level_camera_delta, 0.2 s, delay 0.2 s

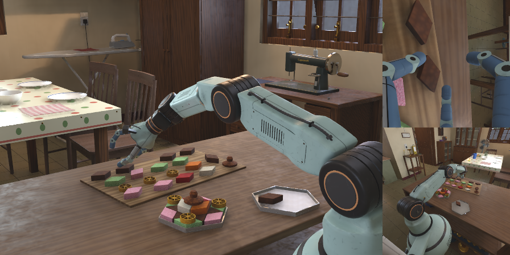R -235 485 1502, -71 67 22, -5 -36 93, 69, tips 0 -42 146, 36 21 147, -37 22 147. Base. Camera 551, 0 25 97, 100 1 0

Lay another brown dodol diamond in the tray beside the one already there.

R500503502501500500501t500499500i500500500m499500500 B500500500
